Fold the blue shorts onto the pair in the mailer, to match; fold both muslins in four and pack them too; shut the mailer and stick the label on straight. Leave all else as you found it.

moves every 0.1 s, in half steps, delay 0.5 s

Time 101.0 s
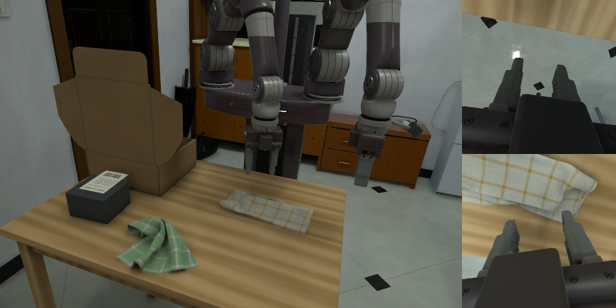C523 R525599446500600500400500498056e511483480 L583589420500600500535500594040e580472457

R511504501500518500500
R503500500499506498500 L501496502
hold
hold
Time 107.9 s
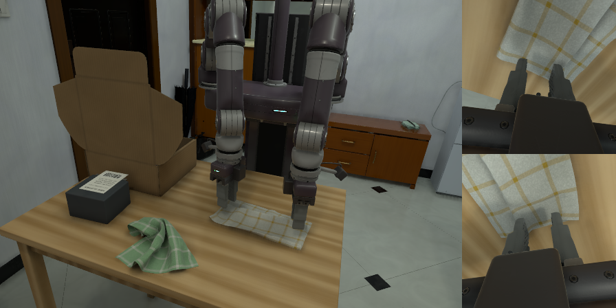C523 R502618436500600500437500423031e497498467 L547618416500600500503500600031e555496442

R504496517500538500500 L507494515501462502500
R504494517500538500500 L507494515500462500500
R504494517500538500500 L507494515500464500500
R506494516500538500500 L507494515500462500500
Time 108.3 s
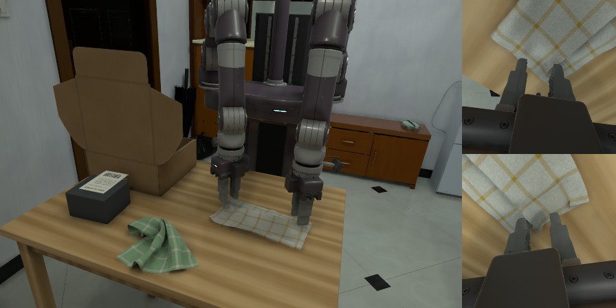C523 R503617439500600500418500443028e498496469 L549617419500600500474500597031e556495443

R506494516500538500500 L509494513500462500500
R504494517500538500500 L509494513500462500500
R504496517500538500500 L507494515500462500500
R504494517500536500497 L507494515500462500500
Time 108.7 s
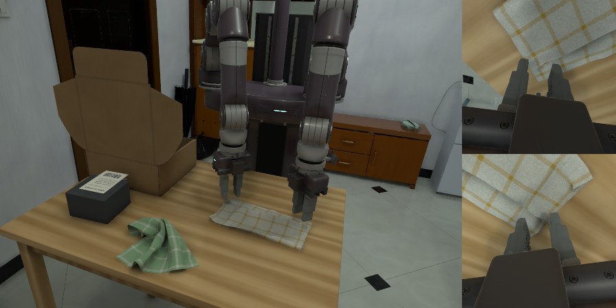C523 R504616442500600500405500469028e499495470 L551616421500600500448500585028e558493444

R504494517500536500500 L508494512500462500500
R506494516500538500500 L509494513500464500500
R506494516500538500500 L507496515500464500500
R506494516500534500500 L506496513500464500500
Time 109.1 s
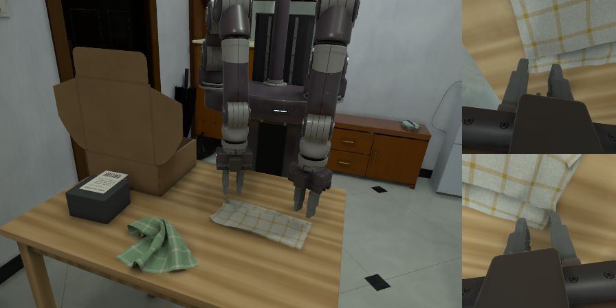C523 R505615446500600500400500498028e500493472 L553615424500600500426500567028e559491445

R502496511500522500500 L503496510502478499500
hold
L500498503500500500500
hold
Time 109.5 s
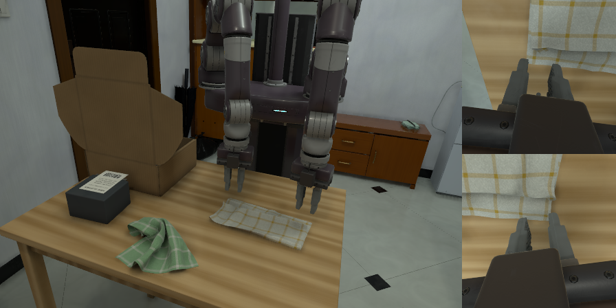C523 R506614448500600500402500522025e501492473 L554614426500600500412500547028e559490446

hold
R501514504500508500500 L500514506
R504530507500516500500 L501528507
R505536506500520500500 L501536507
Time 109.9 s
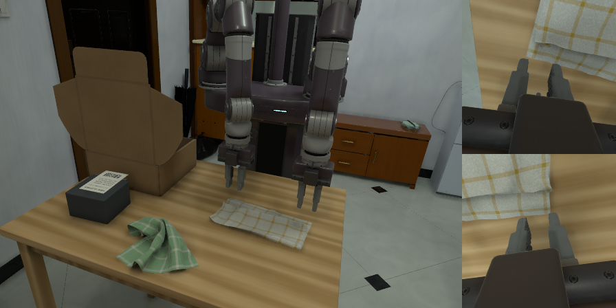C523 R507614450500600500406500535025e501491474 L555614427500600500406500535028e560490447

R505534506500518500500 L501534507
R504526505500512500500 L501526507
R501518504 L500516506
R498514504 L500512503
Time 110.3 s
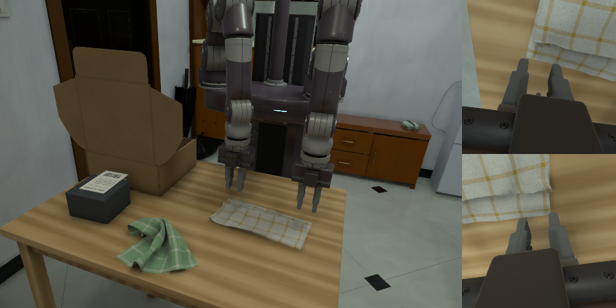C523 R507617450500600500408500540025e502494472 L555617428500600500406500535028e559492445

R498512501 L498512501
R498506501
hold
L500498503
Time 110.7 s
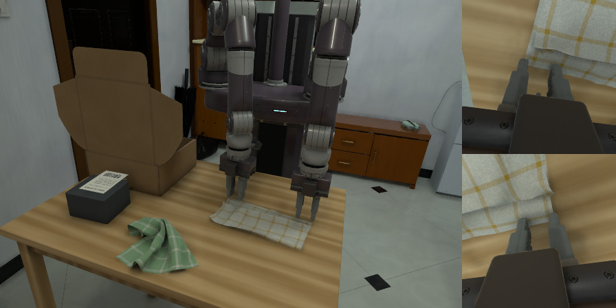C523 R508623451500600501413499549025e503498470 L555623429500600500406500535028e559497443

hold
L500500503
R500502500 L498502501
R500506500 L498506501
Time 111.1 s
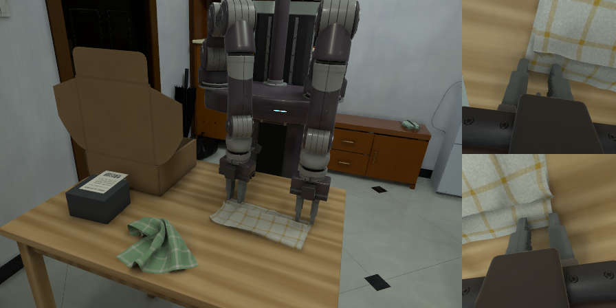C523 R508625451500600501413499548025e503501469 L555625429500600500406500535028e558499442

R500508503 L500506503
R500506503 L500506503
hold
R500502503 L498502501500500500497
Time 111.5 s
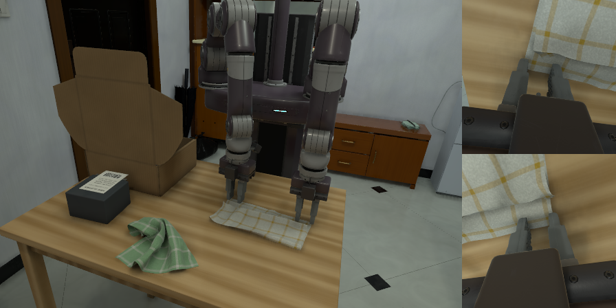C523 R508625451500600501413499548025e503501469 L555625429500600500406500535028e558500442

hold
hold
R498502501500500500500
hold
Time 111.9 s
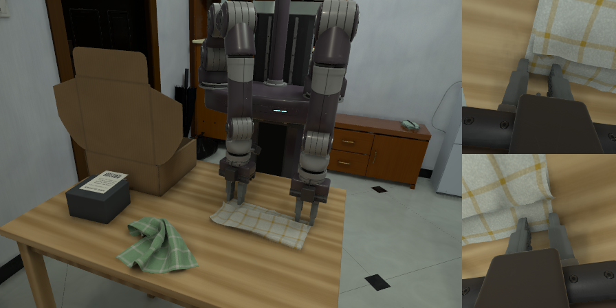C523 R508626451500600500413500548025e503502469 L555627429500600500406500535028e558501441

hold
R501502502500500500492 L498502501500500500493
R504502499500500500490 L495502504500500500490
R506502498500500500493 L493502504
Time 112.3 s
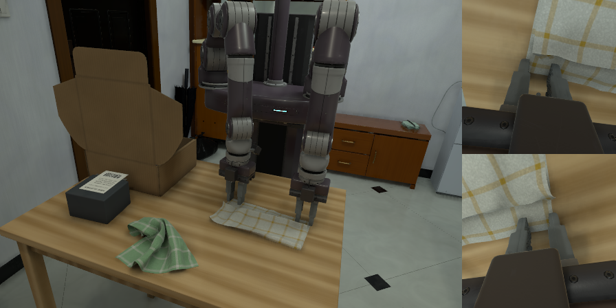C523 R508626451500600500413500548025e503502469 L555627429500600500406500535025e558501441

R506502498500500500492 L494502505500500500492
R506502500 L494502505
R506502500500500500495 L494502505500500500495
R506502498 L494502505
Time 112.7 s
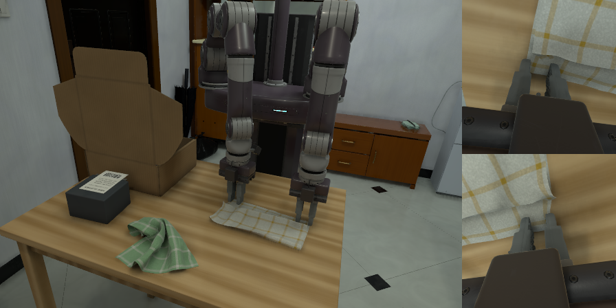C523 R508626451500600500413500548016e504502469 L555627429500600500406500535015e558501441

R506502498 L494502505
hold
hold
hold
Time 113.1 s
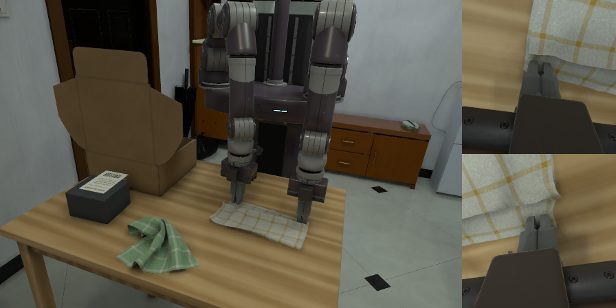C523 R509626450500600500413500549000e504502469 L553627430500600500406500535000e557501442

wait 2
R500490503 L498490504
R500482503500500500515 L498480504500500500515
R500482503 L498480501
R498488501500500500531 L501488502500500500521
R497494503
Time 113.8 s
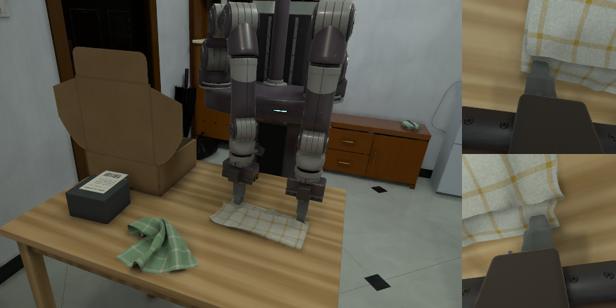C523 R510626450500600500413500549000e505502469 L553627430500600500406500535000e556501442

R497496503500500500515 L501494502500500500515
R497494503 L501494502
L501494502
R500496503
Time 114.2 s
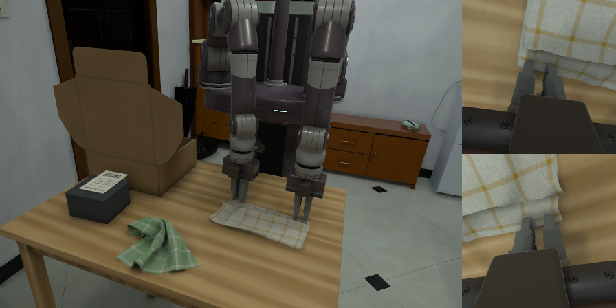C523 R510623450500600500413500548031e505500470 L553623430500600500406500535031e557498443

hold
hold
hold
R500506497500500500497 L494506502500500500497
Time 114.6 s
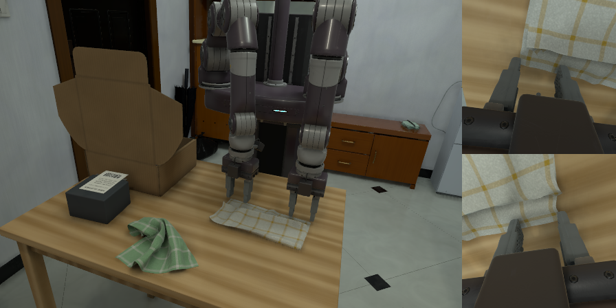C523 R510623450500600500413500548046e504499470 L553623430500600500406500535046e557497444

R502512493 L489512502
R502512493 L491510502
R502508499 L497506503
R501506502 L500506503
R500506503 L500506503
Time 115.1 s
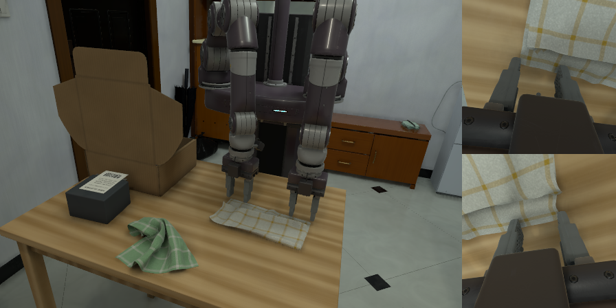C523 R510623449500600500413500548043e505500470 L553623430500600500406500535043e557498443

R498506501 L500506503
R498506501 L498506501
L498504501
hold
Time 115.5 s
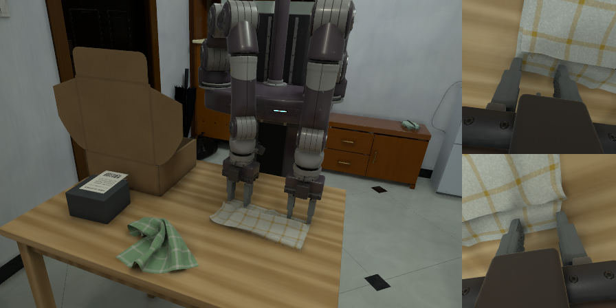C523 R510625448500600500413500548043e505501469 L552625430500600500406500535043e556499443

hold
R501502502500500500495 L498502501500500500495
R503502500500500500490 L497502503500500500490
R503502500 L495502504
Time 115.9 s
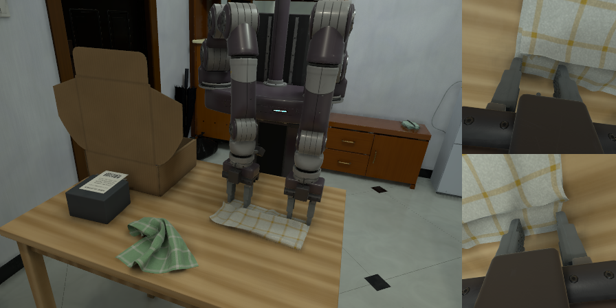C523 R510626448500600500412500548043e505503469 L551627430500600500406500535043e555501442

R503502500501500502497 L495502504500500500497
R503502500 L495502504
R503502500500500500497 L495502504500500500497
R504502499 L494502505
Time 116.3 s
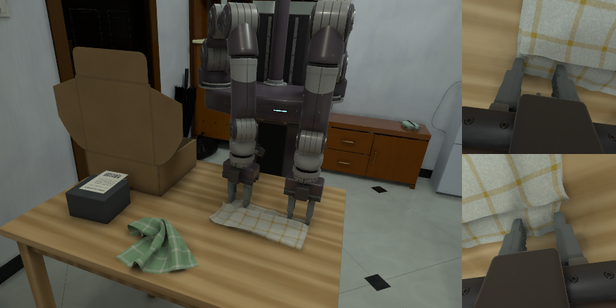C523 R511626448500600500412500548033e505503469 L551627430500600500406500535033e555501442

R504502499500500500496 L494502505500500500495
hold
R503502500500500500496 L495502504500500500497
R504502499 L495502504
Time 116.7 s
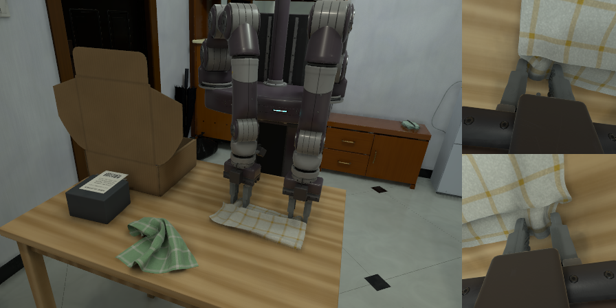C523 R512626448500600500412500548027e506503469 L550627430500600500406500535027e554501443

R506502500500500500496 L495502504500500500496
L495502504
R503502500500500500496 L495502504500500500496
R504502499 L495502504
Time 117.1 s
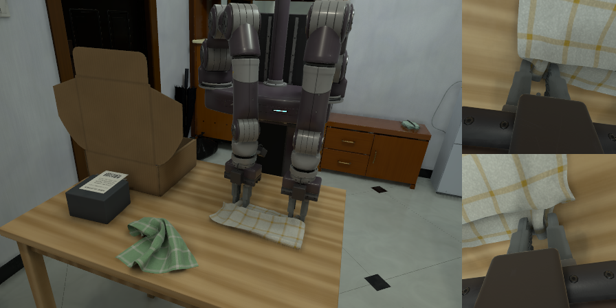C523 R512626447500600500412500548019e506503469 L549627431500600500406500535019e554501443

R504502499500500500497 L495502504500500500497
R503502500 L495502504
R504502502500500500495 L494502505500500500495
R506502500 L494502505
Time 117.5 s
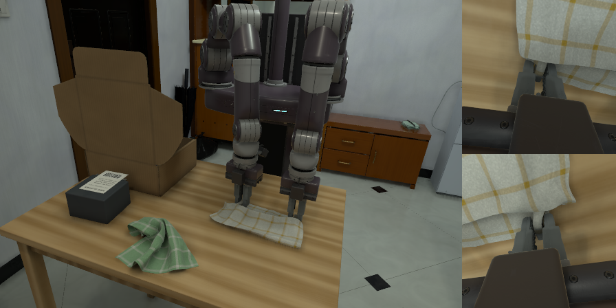C523 R513626447500600500412500548012e507503469 L549627431500600500406500535012e553501443

L495502504
R503502500 L495502504
R503502500 L495502504
R503502500
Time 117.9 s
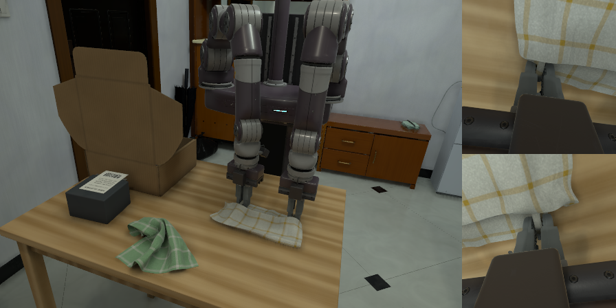C523 R514626446500600500412500548010e507503469 L548627431500600500406500535002e552501443

hold
hold
hold
hold
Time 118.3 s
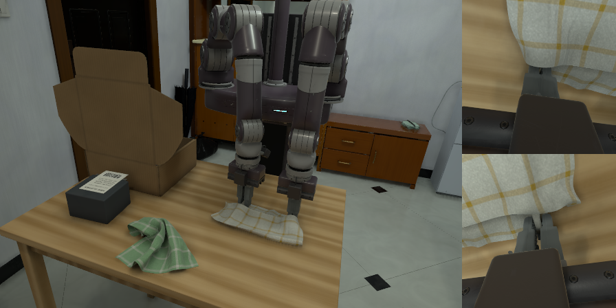C523 R515626446500600500412500548010e508504469 L547627432500600500406500535002e552501444

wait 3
R500500503 L500498503
R500490503500496500500 L501488504
R500476503500494500500 L502474506
R500466503500492500500 L502466506
R500464503500492500500 L502464509
R500466503500492500500 L502466509
R500470500500492500500 L501470504
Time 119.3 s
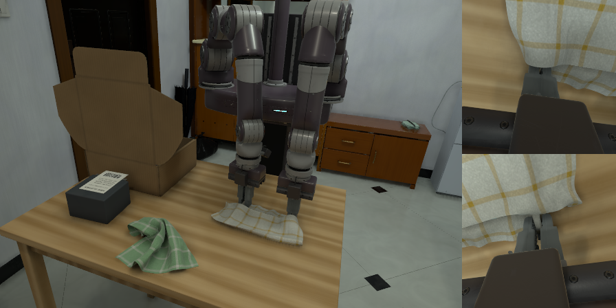C523 R515626446500600500412500548010e508503469 L547626432500600500406500535002e552500444

R498480501 L501480502
hold
L500498503
hold
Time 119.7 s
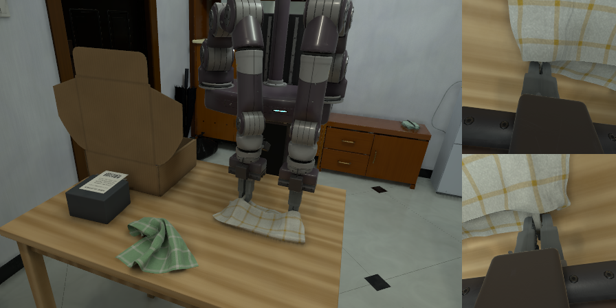C523 R515620446500600500410500543010e507497472 L548619433500600500406500535002e553493447

hold
hold
R500472503500498500500 L498472504
R498446504500496500500 L500446506
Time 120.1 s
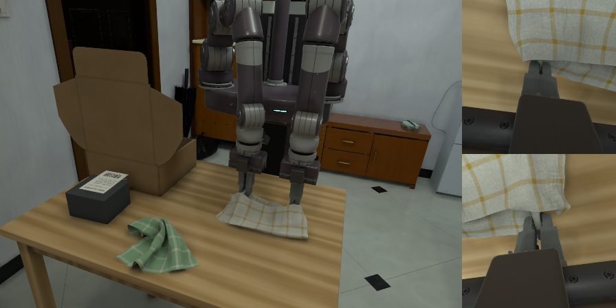C523 R515616446500600500408500540010e507495472 L548616433500600500406500535002e554491448

R495434507500496500500 L498434507
R495434507 L498434507
R495436504501496502500 L497434505
R495436504 L498434504
R495436504500496500500 L498434504
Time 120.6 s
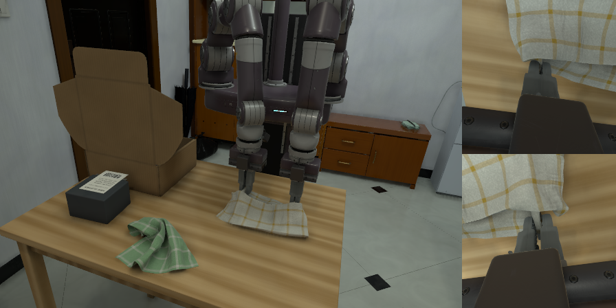C523 R515611446500600500408500539010e506490475 L548611433500600500406500535002e555486451

R497436505500496500500 L497434505
R499440511 L499440511
R500444516 L500444516
R500446518 L502444517
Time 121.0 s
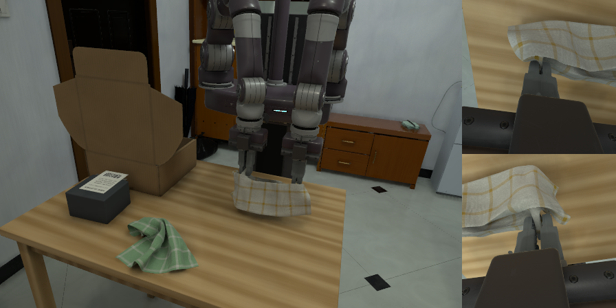C523 R514599447500600500407500537010e504482480 L547599434500600500406500535002e557478457

R503446519 L503444519
R503446519 L502446517
R502446517 L502446517
R502448517 L503446519
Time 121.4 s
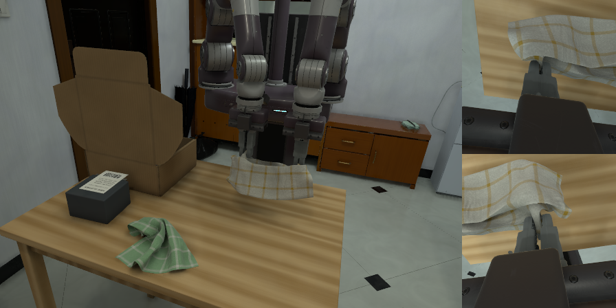C523 R514584449500600499406500535010e501471489 L547584436500600500406500535002e561467469

R503448519 L503444519
R503446519 L503444519
R502450517 L502450517
R500468513 L501468510
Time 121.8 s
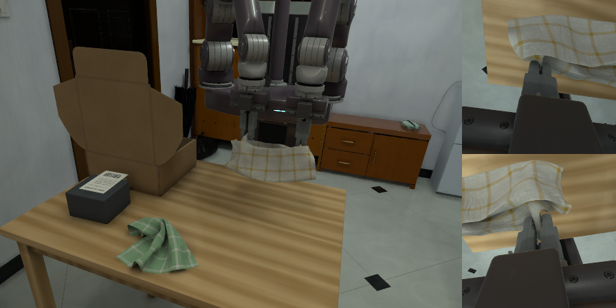C523 R514572452500600499406500535010e500465498 L548573440500600500406500535002e565460479

hold
hold
L500500500
hold
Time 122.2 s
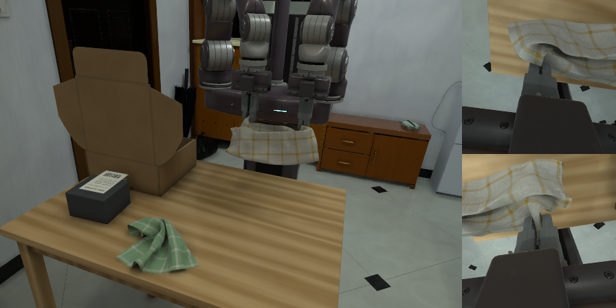C523 R515562456500600499406500535010e498460506 L549562443500600499406500535002e570456489

hold
hold
hold
hold
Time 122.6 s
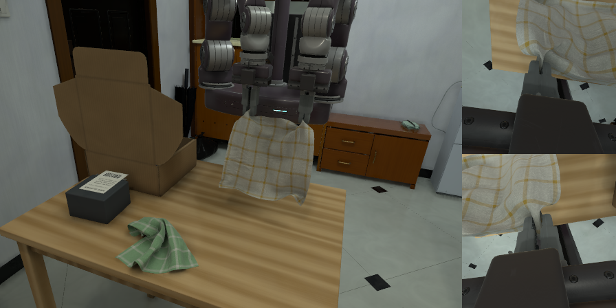C523 R515560456500600500406500535010e497459507 L549560443500600500406500535002e570456490

hold
hold
hold
hold
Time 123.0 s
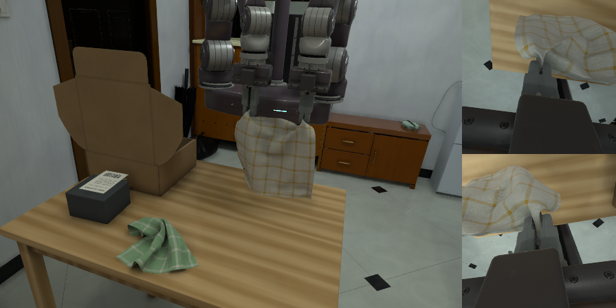C523 R515560456500600500406500535010e497459507 L549560444500600500406500535002e570456490

hold
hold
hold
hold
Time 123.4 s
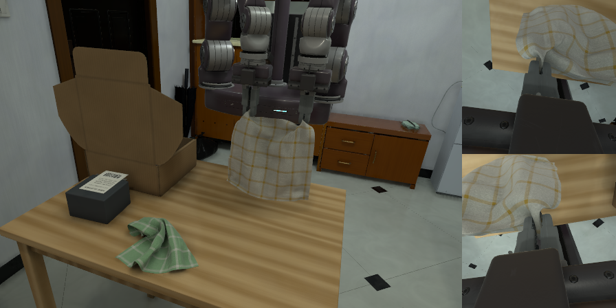C523 R515560456500600500406500535010e497459507 L549560444500600500406500535002e570456490

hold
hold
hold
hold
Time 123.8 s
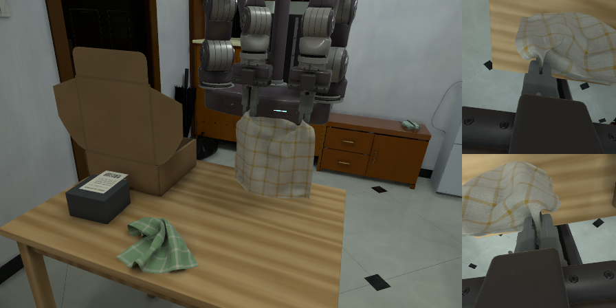C523 R515560456500600500406500535010e497459507 L549560444500600500406500535002e570456490

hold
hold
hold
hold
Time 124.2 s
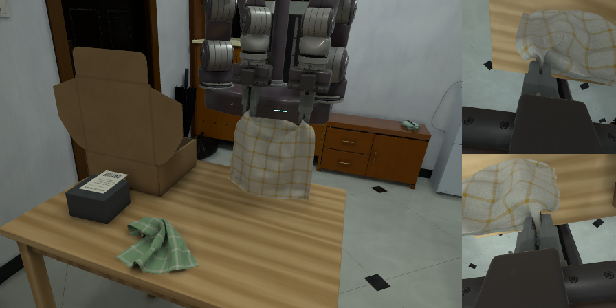C523 R515560456500600500406500535010e497459507 L549560444500600500406500535002e570456490

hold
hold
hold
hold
